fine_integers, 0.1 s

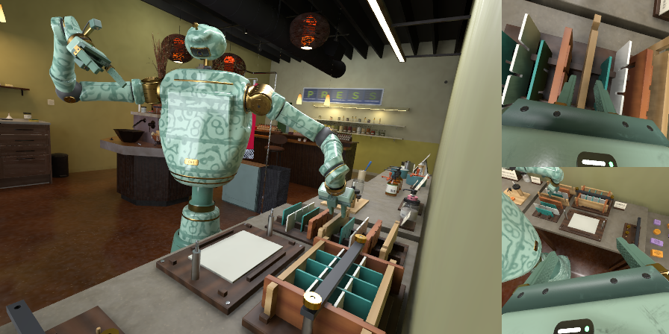R 396 -169 1329, 8 78 -62, 98 4 19, 110. L 157 586 938, -52 24 -82, 42 91 0, 34. Base. Camera 1113 422 1245, -97 -18 -18, -20 98 10
39576,-16925,132867,-16125,-18401,-9727,11000,15694,58586,93836,-5511,-24837,-1691,3428,0,0,0

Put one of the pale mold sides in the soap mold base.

39579,-16922,132877,-16118,-18400,-9734,11000,15805,58631,91505,-5551,-24883,-1735,3428,-2,5,-4
